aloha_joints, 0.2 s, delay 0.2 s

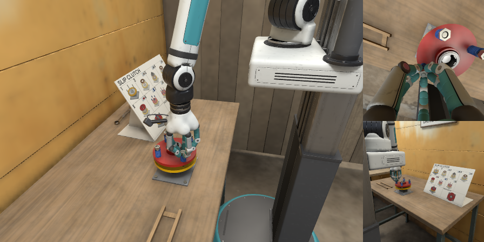R joints -47 40 123 1 17 167, 341 304 127, 0 0 -100, -50 -86 0, 18, tips 0 -18 147, 16 -5 147, 10 13 147, -9 14 147, -17 -5 147. Torso joints 893. Base. Camera 146 864 591, 28 -81 -51, -95 -30 -4
[-0.821, 0.700, 2.146, 0.009, 0.298, 2.911, 0.11, 0.000, -0.018, 0.147, 0.016, -0.005, 0.147, 0.010, 0.013, 0.147, -0.009, 0.014, 0.147, -0.017, -0.005, 0.147, 0.893, 0.000, 0.000, 0.000]

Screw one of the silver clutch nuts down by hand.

[-0.821, 0.700, 2.146, 0.009, 0.298, 2.911, 0.15, 0.000, -0.021, 0.147, 0.019, -0.006, 0.147, 0.012, 0.015, 0.147, -0.011, 0.016, 0.147, -0.020, -0.006, 0.147, 0.893, 0.000, 0.000, 0.000]
